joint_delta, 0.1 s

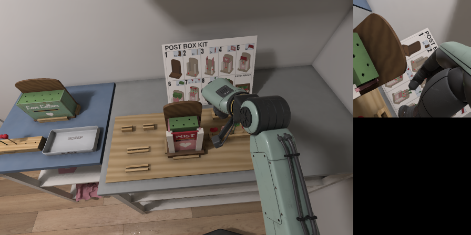R joints 9 -1 115 6 -61 -29, 608 -62 1035, 29 -24 -93, 94 26 23, 19, tips 19 30 148, 20 82 150, 8 53 89, -13 48 80. Torso joints 815. Base. Camera 283 143 1506, 56 -12 -82, -28 -96 -5

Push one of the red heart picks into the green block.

R477479464408576631497t500501501i500497500m499500501r500499500 B500500500
